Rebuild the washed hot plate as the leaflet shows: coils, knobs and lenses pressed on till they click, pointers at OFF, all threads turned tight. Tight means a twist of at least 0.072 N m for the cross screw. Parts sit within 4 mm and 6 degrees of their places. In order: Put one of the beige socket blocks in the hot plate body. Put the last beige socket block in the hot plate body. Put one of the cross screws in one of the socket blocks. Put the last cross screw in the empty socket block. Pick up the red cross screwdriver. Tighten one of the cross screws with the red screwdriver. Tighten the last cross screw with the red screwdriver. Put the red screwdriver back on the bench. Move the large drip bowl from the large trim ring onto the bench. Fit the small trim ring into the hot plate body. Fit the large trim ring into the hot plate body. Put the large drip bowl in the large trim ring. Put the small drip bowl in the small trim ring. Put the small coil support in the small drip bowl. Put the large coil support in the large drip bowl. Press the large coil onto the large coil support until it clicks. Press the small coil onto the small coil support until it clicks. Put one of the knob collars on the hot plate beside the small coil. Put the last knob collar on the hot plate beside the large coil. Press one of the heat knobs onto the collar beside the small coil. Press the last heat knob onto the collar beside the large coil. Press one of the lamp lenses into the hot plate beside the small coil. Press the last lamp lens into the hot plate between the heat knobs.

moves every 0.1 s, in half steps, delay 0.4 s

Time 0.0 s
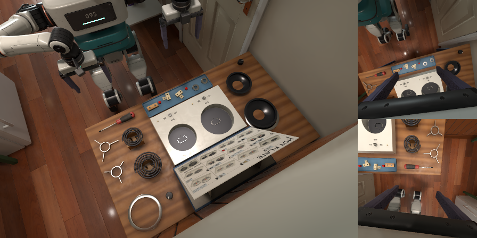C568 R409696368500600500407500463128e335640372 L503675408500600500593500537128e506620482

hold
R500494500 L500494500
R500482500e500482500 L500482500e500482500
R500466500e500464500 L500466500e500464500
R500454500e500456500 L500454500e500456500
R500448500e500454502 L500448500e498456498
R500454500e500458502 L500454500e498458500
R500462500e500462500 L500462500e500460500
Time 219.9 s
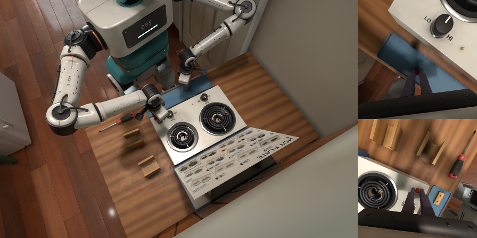C568 R475741344500600500431500572024e412650310 L509757399500600500472500404014e569663437

R478452492500500500540 L502452491500492500500
R457440483500500500540 L504440481500486500500
R439436474500500500540e412472511 L510440459502478500500
R434438469500500500540 L513448438502472500500
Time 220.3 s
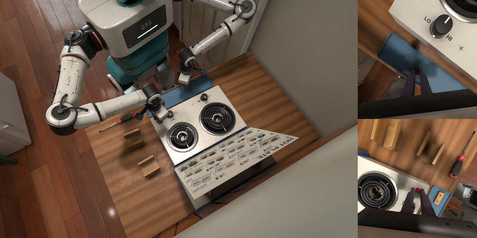C568 R475740344500600500431500572020e412649310 L509755399500600500472500404014e569663437

R443452473500500502540 L516462425500468502500
R459468482500500502540 L519476418498466500500e485486470
R480484492500500502540 L521488418498466500500e480490463
R495496497500500502521 L518494424500468500500
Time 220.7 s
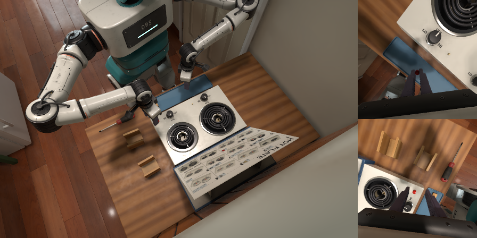C568 R466727341501600500431501572060e399644311 L511744394500600500482500402014e569656437

L513500446500474500500
L507500466498480498500
L503500485498488498500
L503500495
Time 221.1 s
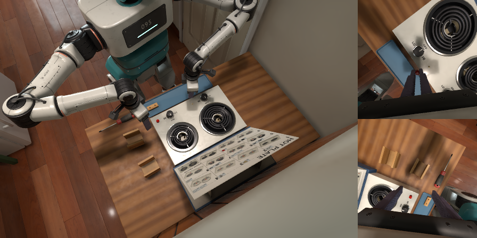C568 R457719337501600500431501572100e386643314 L515737376500600500508500400014e565653429

R500500500 L502502498
L500502500500500500500
L500500500
hold
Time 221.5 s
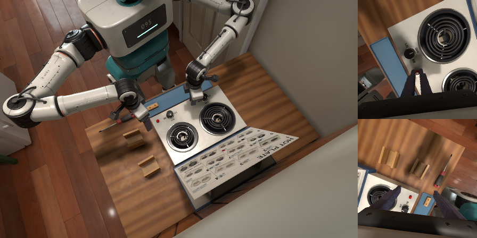C568 R457720337500600500431500572110e386642314 L517737368500600500523500403014e563654425

hold
hold
L498504500
L498510500
L498514500
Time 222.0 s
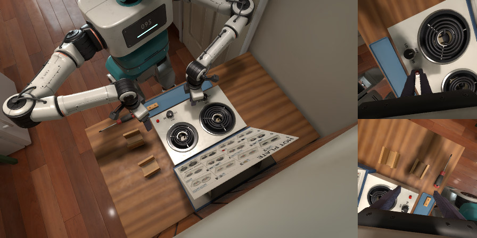C568 R457720337500600500431500572110e386642314 L517737368500600500523500403014e563654425

L500516500
L500516500
L500516500
L500520500
L500526500
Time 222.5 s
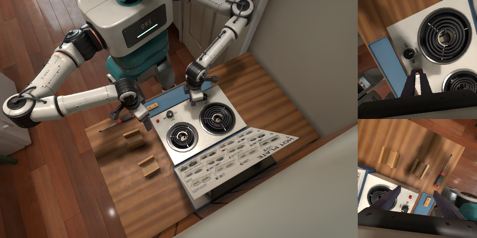C568 R457720337500600500431500572110e386642314 L517739368500600500523500403014e563655425

L500526502500500500500
L500524502
L500510502
L500498502
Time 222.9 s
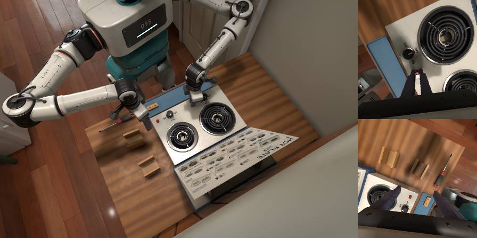C568 R457719337500600500431500572110e386642314 L517741368500600500523500403014e562656425

L500494502
hold
L500494500
hold
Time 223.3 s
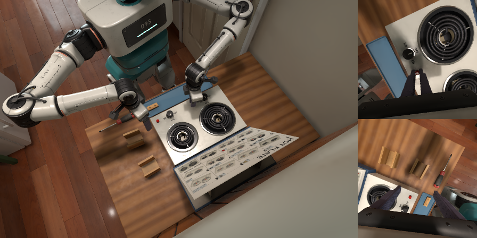C568 R457720337500600500431500572110e386643314 L517741368501600500523499403014e563656425

hold
L500496500
L500500500500500500510
L500500500500500500506
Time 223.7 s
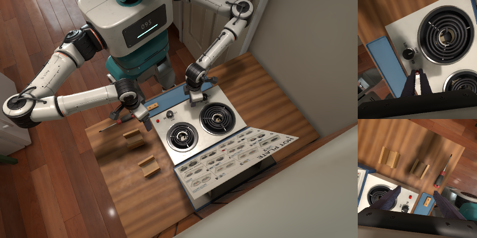C568 R457719337500600500431500572110e386642314 L517741368500600500523500403014e563656425

hold
hold
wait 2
L500498502
L500486502
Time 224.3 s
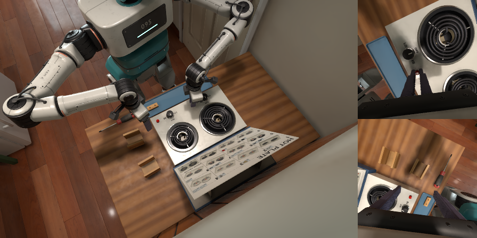C568 R457720337500600500431500572110e386642314 L517741368500600500523500403019e563656425

L501470504500500500530
L510456516
L522448536500500500540e521466539
L535450558500500500540e530464561
L543458575500500500540
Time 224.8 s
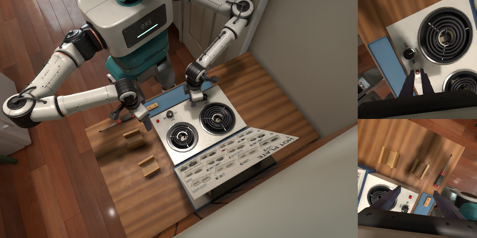C568 R457720337500600500431500572110e386642314 L517738368500600500523499403020e563655425

L547466584502500502540
L549474586502500502540
L549480586502500500540
L550482587502500500540e515494607
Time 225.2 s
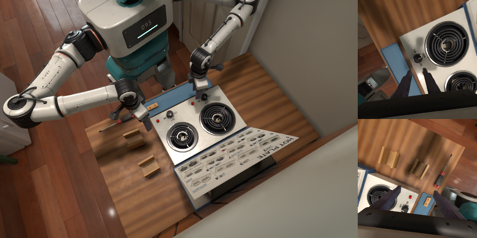C568 R457720337500600500431500572110e386643314 L522728377501600499523499403050e567649434

L549484584502500500540e507496607
L546488578502500500533e500504602
L534492562
L523494542
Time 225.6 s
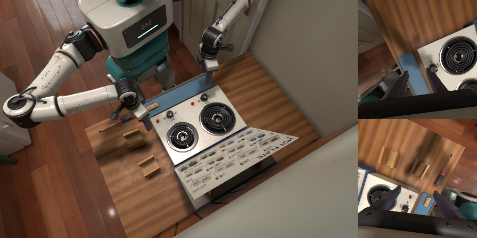C568 R457720337500600500431500572110e386643314 L533722397500600499523499403066e574647456

L513498522
hold
hold
hold
